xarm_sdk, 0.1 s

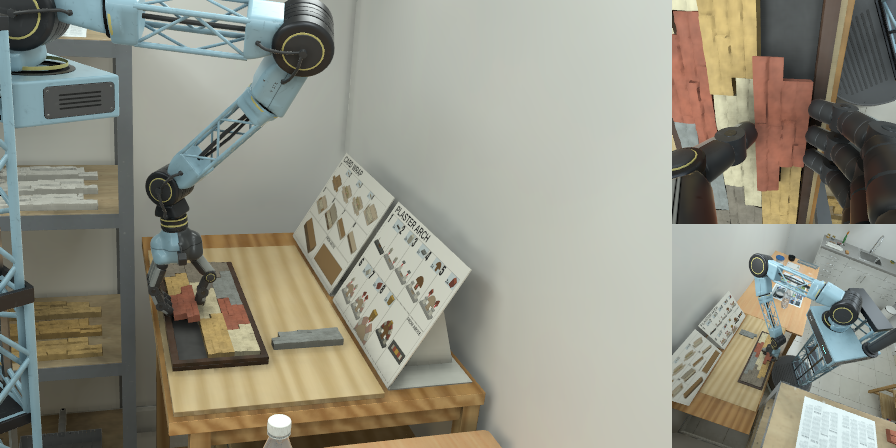R 361 -64 63, 9 -5 -99, -86 50 -10, 49, tips 0 -40 175, 30 32 178, 0 33 178, -30 33 178. Camera -619 -1417 870, 69 63 -34, 69 -72 8
arm.set_servo_cartesian([360.6, -63.8, 63.5, -174.3, 0.0, -120.4])
arm.set_gripper_position(275)
arm.move_thumb(0.0, -39.8, 175.5)
arm.move_index(30.3, 32.5, 177.7)
arm.move_middle(0.0, 32.7, 178.0)
arm.move_ring(-30.3, 33.0, 177.9)

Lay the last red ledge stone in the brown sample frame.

arm.set_servo_cartesian([360.3, -60.3, 57.4, -174.3, 0.0, -120.6])
arm.set_gripper_position(190)
arm.move_thumb(0.0, -21.8, 171.5)
arm.move_index(30.3, 22.5, 175.7)
arm.move_middle(0.0, 21.8, 175.7)
arm.move_ring(-30.3, 23.2, 175.8)
